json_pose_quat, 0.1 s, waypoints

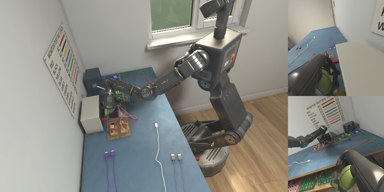R 275 -1 134, -49 72 -49, 82 57 0, 9, tips 18 30 106, 18 64 108, 7 43 74, -10 40 66, -21 39 59. L 431 649 64, 12 45 -88, 90 -43 -9, 0, tips 13 -36 106, 18 -57 110, 6 -45 63, -10 -43 55, -22 -42 50. Base. Camera -378 1005 898, 56 -52 -65, -72 -68 -9
{"right": {"position": [0.275, -0.001, 0.134], "rotation": [0.444, -0.402, -0.766, -0.235], "gripper": 0.009, "thumb": [0.018, 0.030, 0.106], "index": [0.018, 0.064, 0.108], "middle": [0.007, 0.043, 0.074], "ring": [-0.010, 0.040, 0.066], "little": [-0.021, 0.039, 0.059]}, "left": {"position": [0.431, 0.649, 0.064], "rotation": [0.165, -0.826, -0.509, -0.176], "gripper": 0.000, "thumb": [0.013, -0.036, 0.106], "index": [0.018, -0.057, 0.110], "middle": [0.006, -0.045, 0.063], "ring": [-0.010, -0.043, 0.055], "little": [-0.022, -0.042, 0.050]}, "base": [0.000, 0.000, 0.000]}

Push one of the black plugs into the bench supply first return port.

{"right": {"position": [0.276, 0.001, 0.134], "rotation": [0.444, -0.402, -0.766, -0.234], "gripper": 0.010, "thumb": [0.017, 0.029, 0.106], "index": [0.017, 0.064, 0.108]}, "left": {"position": [0.436, 0.653, 0.064], "rotation": [0.163, -0.827, -0.508, -0.178], "thumb": [0.020, -0.059, 0.090], "index": [0.024, -0.033, 0.091], "ring": [-0.010, -0.043, 0.056], "little": [-0.021, -0.041, 0.051]}}
